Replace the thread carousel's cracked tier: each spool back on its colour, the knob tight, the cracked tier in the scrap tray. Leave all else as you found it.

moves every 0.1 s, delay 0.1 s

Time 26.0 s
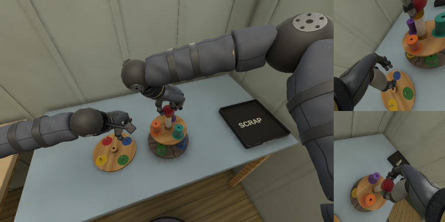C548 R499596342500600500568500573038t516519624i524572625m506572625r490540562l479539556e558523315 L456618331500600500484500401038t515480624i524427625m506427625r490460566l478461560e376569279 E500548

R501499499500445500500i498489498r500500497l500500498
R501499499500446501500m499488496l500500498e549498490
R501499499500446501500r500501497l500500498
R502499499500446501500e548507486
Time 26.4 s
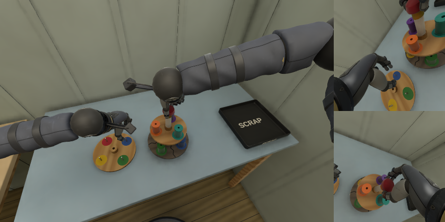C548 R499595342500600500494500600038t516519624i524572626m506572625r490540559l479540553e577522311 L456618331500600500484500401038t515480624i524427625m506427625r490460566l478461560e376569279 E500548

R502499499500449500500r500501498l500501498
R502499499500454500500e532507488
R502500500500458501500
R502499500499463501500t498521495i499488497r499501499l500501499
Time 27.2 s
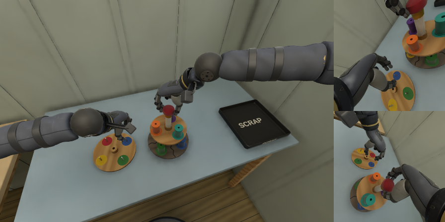C548 R499595342500600501403500524038t515520624i524572625m506573626r490542556l478541551e595533307 L456618331500600500484500401038t515480624i524427625m506427625r490460566l478461560e376569279 E500548

R502499502499462500500
R502499501499457500500
R501499501499452500500
R501499502499448500500
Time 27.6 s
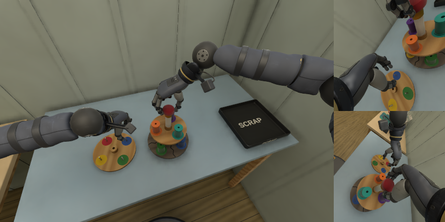C548 R499595342500600501409501459038t515520624i524572625m506573626r490542556l478541551e588546312 L456618332500600500484500401038t515480624i524427625m506427625r490460566l478461560e376569279 E500548

R501499501499446500500e453509518
R501499501499445500500
R501499501499445499500e446499512
R500499501499445499500
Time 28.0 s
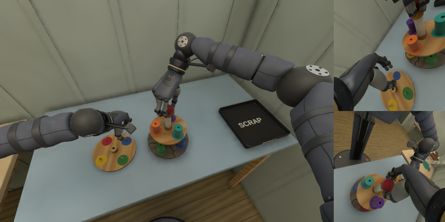C548 R499595342499600501466501406038t514520624i524572625m506573626r490542556l478541551e568548318 L456618331500600500484500401038t515480624i524427625m506427625r490460566l478461560e376569279 E500548

R500499501499445499500e447487504
R500499500499445499500e453476500
R500499500500449499500t502521495r500501499e461473498
R500499500499468499500
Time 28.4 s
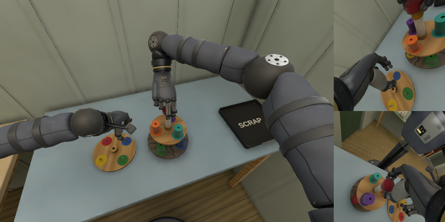C548 R499595342500600500539500408038t515520624i524572625m506573625r490543556l478541551e549541318 L456618331500600500484500401038t515480624i524427625m506427625r490460566l478461560e376569279 E500548

R500499500499488499500
R501499500500498500500
Rt500514497i498492498m501491497l500501500
hold
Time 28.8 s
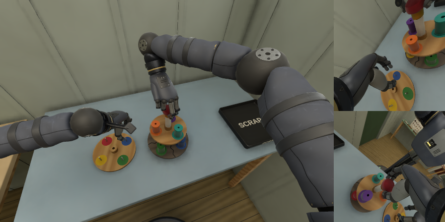C548 R499595342500600500544500410038t515519624i524572625m506573625r490543556l478542551e547540318 L456618331500600500484500401038t515480624i524427625m506427625r490460566l478461560e376569279 E500548

Rt500512498i499493499m500492498
Rt500505500i500498500m499497500l500499500
R500499500500501500500t501500500i501501500m499501500
R500499500500504500500t500499500i500502500m500502500
R500499500500509500500t500497500i500503500m500503500e504499500
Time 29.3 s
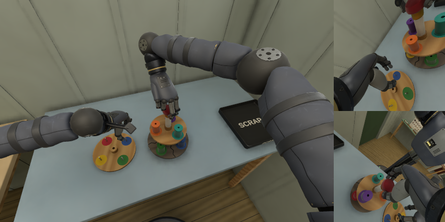C548 R499595342500600500540500408043t515517624i524574625m506575626r490543556l477541551e547540318 L456618331500600500484500401038t515480624i524427625m506427625r490460566l478461560e376569279 E500548

R500500500500526500500t500496500i500504500m500504500
R500500500500544500500t500496500i500505500m500505500r500498504l501499504e529503501
R501500500499554500500t500498500r500499503l501499503e540500500
R501499500499556501500r500498507l501499505
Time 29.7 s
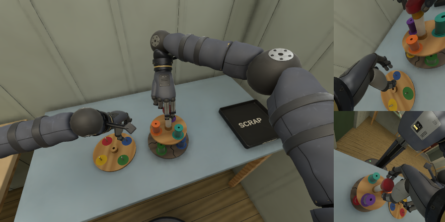C548 R499595342501600500487500401051t514513624i524579625m506580626r490541558l478540553e558540318 L456618331500600500484500401038t515480624i524427625m506427625r490460566l478461560e376569279 E500548

R501500500500555501500r500499504e555497492
R500500499500555500500m501500499
R500499499500556500500r500500502l500500502e551487485
R500499499500555501500r500500502
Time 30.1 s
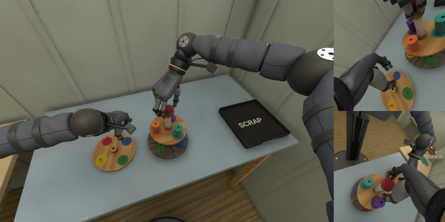C548 R499595342501600500419501441052t514513624i524579625m506580625r490540563l478540557e579537314 L456618331500600500484500401038t515480624i524427625m506427625r490460566l478461560e376569279 E500548

R501499499501553501500r500500502l500500502e537475481
R500500499501551501500r500500502
R499499499500545501500r500500502l501500501e511459483
R499499499500539501500
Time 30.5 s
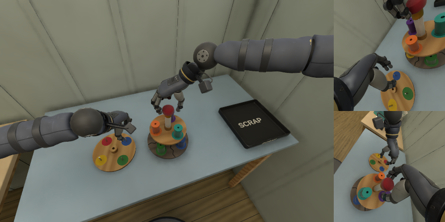C548 R499595342500600500401500511052t514513624i524579625m507580625r490540565l478540559e590524307 L456618332500600500484500401038t515480624i524427625m506427625r490460566l478461560e375569279 E500548

R499500500500535500500
R499500499500529500500l500499501e467444485
R499499500500520500500
R500499500500515500500
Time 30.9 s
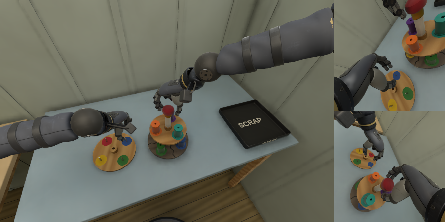C548 R499595342500600500414500550052t514513624i524579625m507580625r490540566l478539560e580503301 L456618332500600500484500401038t515480624i524427625m506427625r490460566l478461560e376570279 E500548

R500500500500513500500
R501500500500513500500e463472486
R500500500500512500500e476484491
R500500499499512500500
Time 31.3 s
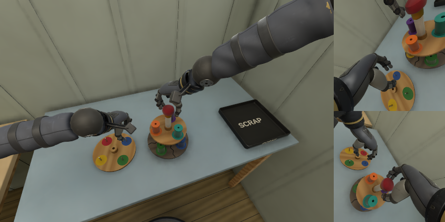C548 R499595342500600500426500567052t514513624i524579625m507580625r490540566l478539560e566492296 L456618332500600500484500401038t515480624i524427625m506427625r490460566l478461560e376570279 E500548

R500500500500513500500
R500500501500514500500e513510506
R500500501500525500500
R500500500500540500500e506517514
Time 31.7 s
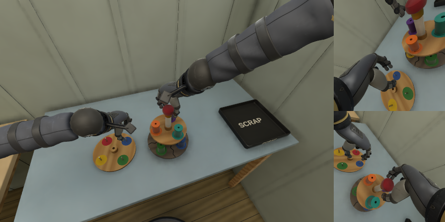C548 R499595342501600499443501582052t514513624i524579625m507580625r490540566l478539560e568494297 L456618331500600500484500401038t515480624i524427625m506427625r490460566l478461560e376569279 E500548

R499499500501550500500e499525521
R499500500500554500500e492534526
R499500500500555500500e485541529
R500501500500555500500e473535524
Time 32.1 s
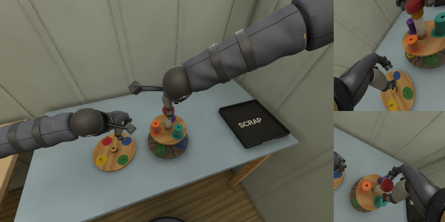C548 R499595342499600500516500599052t514513624i524579625m507580625r490540566l478539560e566508308 L456618332500600500484500401038t515480624i524427625m506427625r490460566l478461560e376569279 E500548

R501501500499555500500
R500501498499555499500
R498500498499555499500
R498500499499555500500e470526509
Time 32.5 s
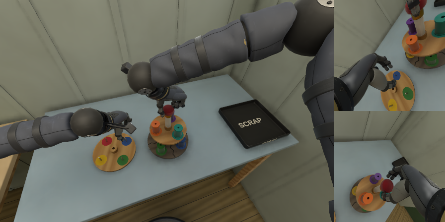C548 R499595342500600500582500557052t514513624i524579625m507580625r490540566l478539560e551516313 L456618332500600500484500401038t515480624i524427625m506427625r490460566l478461560e376569279 E500548

R499501500500554500500e483542513
R501502500499552500500e490548513
R502501500499541500500e491523505
R502500500500521499500
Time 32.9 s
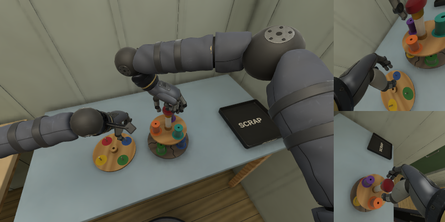C548 R499595342500600500599500484052t514513624i524579625m507580625r490540566l478539560e544531316 L456618331500600500484500401038t515480624i524427625m506427625r490460566l478461560e375569278 E500548

R500499499501506499500
hold
hold
hold
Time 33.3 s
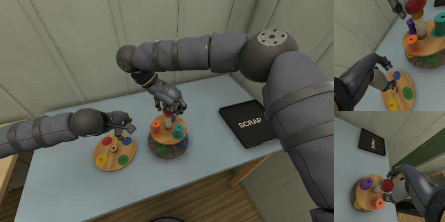C548 R499595342500600500598500482052t514513624i524579625m507580625r490540566l478539560e544530316 L456618332500600500484500401038t515480624i524427625m506427625r490460566l478461560e376569279 E500548

Rt501504500i499496500m500497500
R500500499500499501500t501505500i499495500m500495500
Rt500505500i500495500e503505502
R500500500500498500500t500501500i500495500m500496500
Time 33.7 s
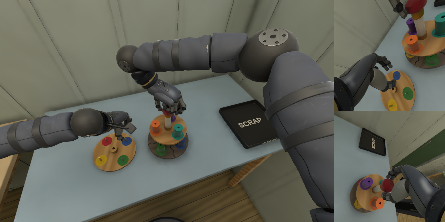C548 R499595342500600500599500483043t515517625i524574626m507575625r490540566l478539560e545531317 L456618332500600500484500401038t515480624i524427625m506427625r490460566l478461560e376570279 E500548

R500500500500496500500t500499500i500495500m500496500
R500500499500491500500i500499500m500496501e503503501
R500499500500474500500t500501500i500499500m500500501
R500500500500456500500t500510499i500495499m500497499r500500499l501501499e516486498
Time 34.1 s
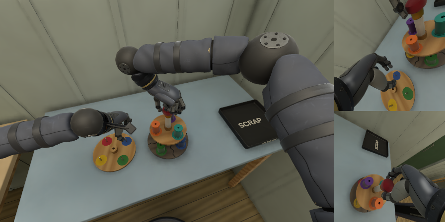C548 R499595342500600500600500502043t515516625i524573626m507573626r490540566l478539560e546532317 L456618331500600500484500401038t515480624i524427625m506427625r490460566l478461560e376570279 E500548

R500499500500446500500t501518497i499491498m499494497r500500497l501500497
R500499499500445500500t501522495i499488497m499490496l501500497e529482496
R501499500500445500500r500500497l501500497
R501499500500445500500t500521495i499487497m500489497r500500497l501500497e540489494
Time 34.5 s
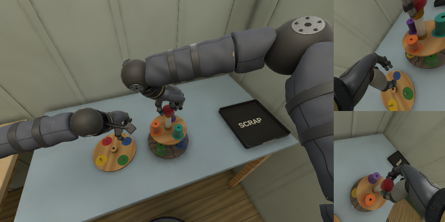C548 R499595342500600499568500573038t516519624i524572625m506572625r490540563l479539557e558524315 L456618331500600500484500401038t515480624i524427625m506427625r490460566l478461560e376569279 E500548

R501499499500445500500
R501499499500446501500m500490497r500500497l500500498e549496489
R501499499500446501500
R501498499500446501500i498487497r500501497l500501498e548507486
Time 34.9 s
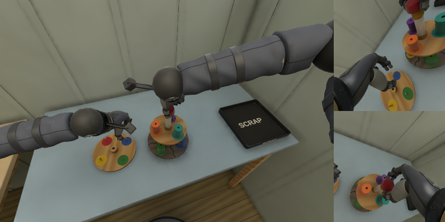C548 R499595342500600500494500600038t516519624i525572625m506572625r490540560l479539554e578523311 L456618331500600500484500401038t515480624i524427625m506427625r490460566l478461560e376569279 E500548

R501499499500449501500
R501499499500452501500e533506487
R501499499500457500500r500501498l500501499
R501499499500462501500
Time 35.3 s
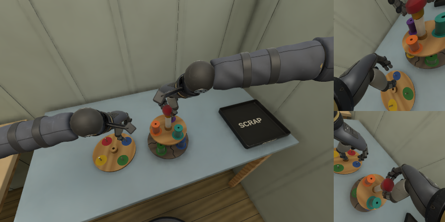C548 R499595342501600500430500572038t515520624i524572625m506573625r490541558l479540552e592526307 L456618331500600500484500401038t515480624i524427625m506427625r490460566l478461560e376569279 E500548

R501498500499465501500
R501498500499466501500r499501499l500501499e509523501
R501498500499465501500e506540505
R502498500499464501500
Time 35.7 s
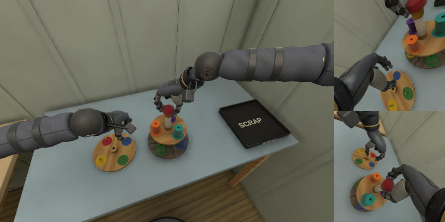C548 R499595342500600500404500528038t515520624i524572625m506573625r490542556l478542551e595536307 L456618331500600500484500401038t515480624i524427625m506427625r490460566l478461560e376569279 E500548

R502499500500461500500t502518496i498488497m500491497r500501499
R501499500500456500500t502519496i498486497m500490497
R501499500500451500500t502520495m500489497
R501499500499447500500e459511518
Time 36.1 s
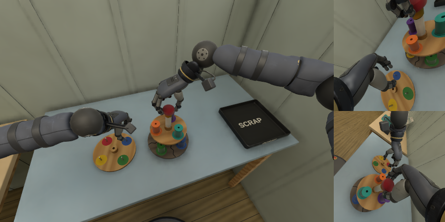C548 R499595342500600500406500465038t515520624i524572625m506573625r490543556l478542551e587548312 L456618331500600500484500401038t515480624i524427625m506427625r490460566l478461560e376569279 E500548

R501499500500445500500
R501499500500445500500t502518496i498487497m500490497
R501499500500445500500t502520496i498486497m500489497e447497511
R501499500500445500500
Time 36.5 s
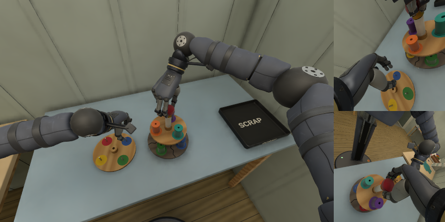C548 R499595342499600499470499405038t515520624i524572626m506573625r490543556l478542551e566549318 L456618331500600500484500401038t515480624i524427625m506427625r490460566l478461560e376569279 E500548

R500499500501445499500m500490497e450481503
R500499500501445499500t502519496e455471499
R501498500500451500500t501521495m500490497e466474497
R501498500500471500500
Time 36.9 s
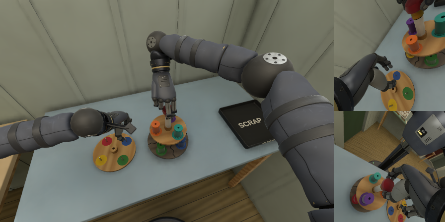C548 R499595342500600500536500407038t516519624i524572626m506572625r490543556l478542551e548540318 L456618331500600500484500401038t515480624i524427625m506427625r490460566l478461560e376569279 E500548

hold
hold
hold
Rt501514497i499491498m500493498
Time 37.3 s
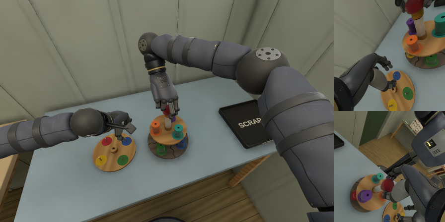C548 R499595342500600500544500410038t515519624i524572626m506572625r490543556l478542551e547540318 L456618331500600500484500401038t515480624i524427625m506427625r490460566l478461560e376569279 E500548

R501499500500501500500t500503500i500498500m500498500
R501499500500504500500t500499500i500501500m500501500
R500499500500510500500t500498500i500503500m500502500
R500500500500527500500t501497500i500504500m500503500e514500501
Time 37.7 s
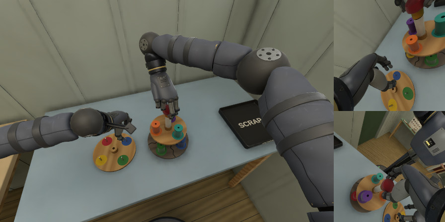C548 R499595342500600500537500407042t514517624i524574626m506574626r490543556l478542551e548540318 L456618331500600500484500401038t515480624i524427625m506427625r490460566l478461560e376569279 E500548

R501500500500544500500t501496500i500507500m500505500r500500501l500500501
R501500500500553500500m500505500r500498504l500498504e541500500
R501500500500555500500t500499500i500503500r500497505l500499503
R501499499500556500500r500498506l501498505e553496493
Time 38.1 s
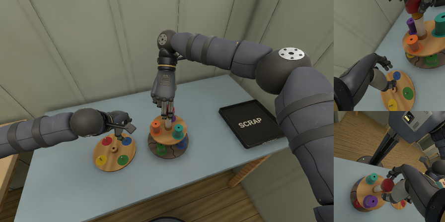C548 R499595342501600500468501405052t515513624i524580626m506580626r490541559l478540554e563540318 L456618331500600500484500401038t515480624i524427625m506427625r490460566l478461560e376569279 E500548

R500499499500556501500l500500503
R500499499500555501500l500500503e552490485
R500500499500555501500r500500502l500500502
R500500499500555501500r500500502e538474480
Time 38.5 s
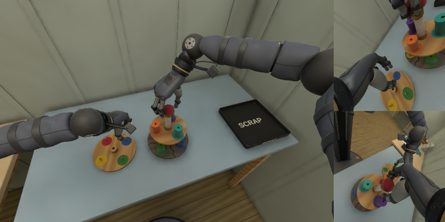C548 R499595342501600500405501468051t515514624i524580626m506580626r490540564l478540558e584536313 L456618331500600500484500401038t515480624i524427625m506427625r490460566l478461560e376569279 E500548

R500500499500553501500r500500502l501500501
R500499499501546501500r500500502l501500501e510455482
R499500499501539500500
R498500499500536500500l500499501e473439484
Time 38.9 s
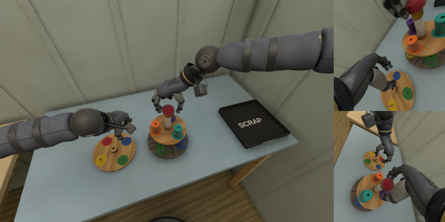C548 R499595342501600500403500526051t515514624i524580626m506580626r490540566l479540559e589518305 L456618332500600500484500401038t515480624i524427625m506427625r490460566l478461560e375570279 E500548

R499500499500528501500
R500499500500519501500
R500499500500514500500
R500500501500513500500
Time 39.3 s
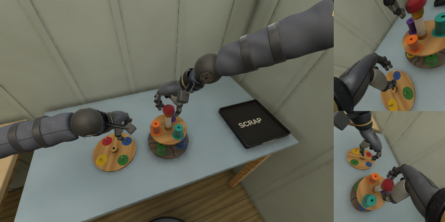C548 R499595342500600500417500555051t515514624i524580626m506580626r490540566l478539560e575498299 L456618332500600500484500401038t515480624i524427625m506427625r490460566l478461560e376569279 E500548

R501500500499513500500e466476487
R500500499499512500500e482488493
R500500499500512500500e495497498
R500500500500513500500
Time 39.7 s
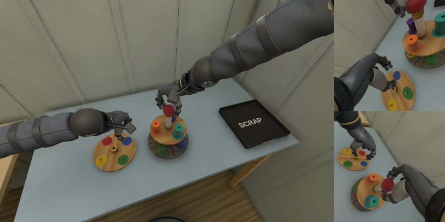C548 R499595342500600500428500569051t515514624i524580626m506580626r490540566l478539560e566491295 L456618332500600500484500401038t515480624i524427625m506427625r490460566l478461560e376569279 E500548

R500500501500516500500
R500500501500528500500
R499499500500542500500e503518515
R499499500500551500500e498527522
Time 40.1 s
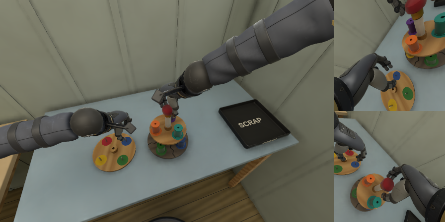C548 R499595342500600500461500592051t515514624i524580626m506580626r490540566l478539560e569496299 L456618331500600500484500401038t515480624i524427625m506427625r490460566l478461560e376569279 E500548

R500500500500554500500e490536527
R500501500500555499500e482541529
R500501500499555499500e470533523
R500501499499555500500
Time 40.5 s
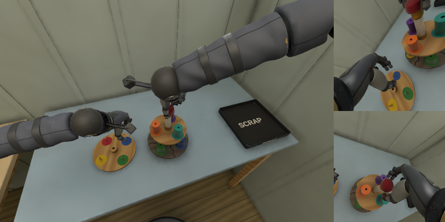C548 R499595342499600500539500592051t515514624i524580626m506580626r490540566l478539560e562511310 L456618331500600500484500401038t515480624i524427625m506427625r490460566l478461560e376569279 E500548

R499500498500555499500
R499500498500556499500
R499501500499555500500e473530510
R500501500499555500500e485546514
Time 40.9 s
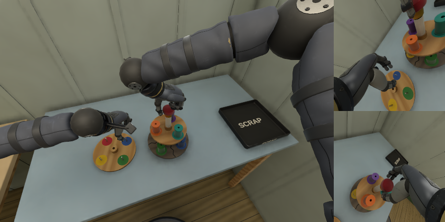C548 R499594342500600500594500535051t515514624i524580626m506580626r490540566l478539560e548520314 L456618332500600500484500401038t515480624i524427625m506427625r490460566l478461560e376569279 E500548

R502501500499554500500
R502501500500537500500
hold
R499499499500502500500
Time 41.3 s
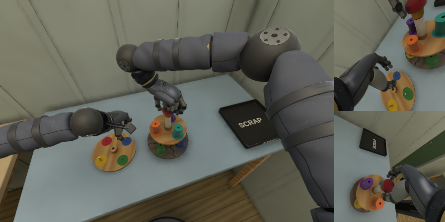C548 R499595342500600500598500482051t515514624i524580626m506580626r490540566l478539560e544530316 L456618331500600500484500401038t515480624i524427625m506427625r490460566l478461560e376569279 E500548

hold
hold
Rt500503500i500497500m500497500
R500500499500499500500t500505500i500494500m500494500
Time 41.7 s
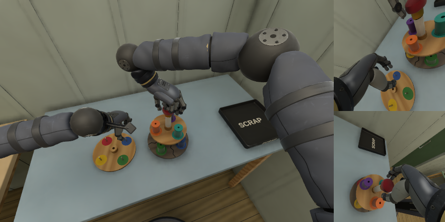C548 R499595342500600500598500482049t515515624i524578626m506578626r490540566l478539560e544530316 L456618331500600500484500401038t515480624i524427625m506427625r490460566l478461560e376569279 E500548

Rt500505500
R500500499500498500500t500505500i500493500m500494500e501506502
R501500500500496500500t499499500i500493500m500494500
R501500500500491500500t499500500i500498500m500499500
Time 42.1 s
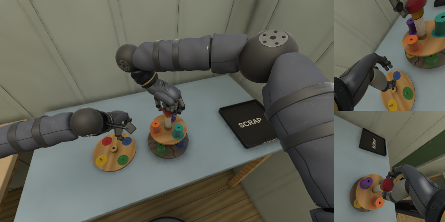C548 R499595342500600500599500487041t515516625i524572626m506572626r490540566l478539560e545531317 L456618331500600500484500401038t515480624i524427625m506427625r490460566l478461560e376569279 E500548

R500500500500474500500t500509499i499496499m500497499r500500499l501500499
R500500500500456500500t501519496i499493498m500494497r500500497l501500497
R500500500500447500500t502524494i499489497m500490496e524482497
R501499500501446500500t501522495r500500497l501500497
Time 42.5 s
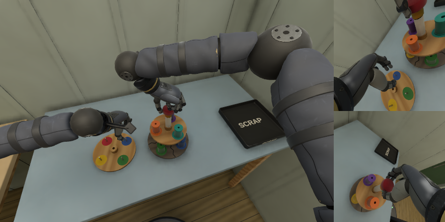C548 R499595342500600500587500549038t516519624i524572626m506572625r490540563l479539557e551527316 L456618331500600500484500401038t515480624i524427625m506427625r490460566l478461560e376569279 E500548

R501499500500446501500t501522495i499487497m500489497r500500497l501501497
R501499500500446501500e540487493
R500499500500446500500r500500497l500500498
R500499499500446500500r500501497l500500498
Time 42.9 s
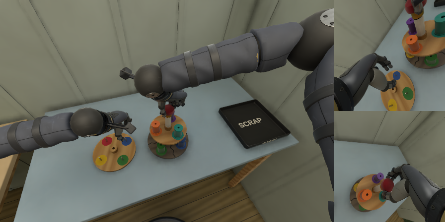C548 R499595342500600500535500594038t516519624i525572625m506572625r490540560l479540554e567522314 L456618331500600500484500401038t515480624i524427625m506427625r490460566l478461560e376569279 E500548

R500499499500446500500e550504489
R501499499500446501500
R501499499500449501500r500501498l500501499e542508486
R501499498499452501500
